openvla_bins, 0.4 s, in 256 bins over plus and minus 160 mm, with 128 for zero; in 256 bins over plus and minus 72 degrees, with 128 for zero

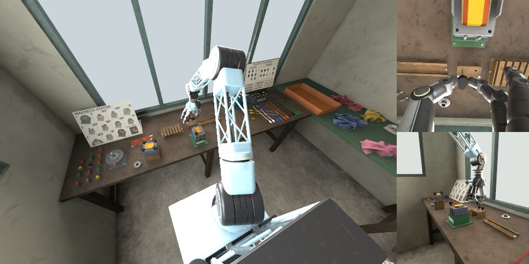R -40 -131 1152, 0 65 76, -93 27 -24, 20, tips 0 -23 175, 30 98 175, 0 20 178, -30 98 175. Camera 925, 0 -65 -76

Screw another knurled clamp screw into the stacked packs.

136 108 77 128 128 128 9 128 128 128 128 128 128 128 128 128 128 128 128
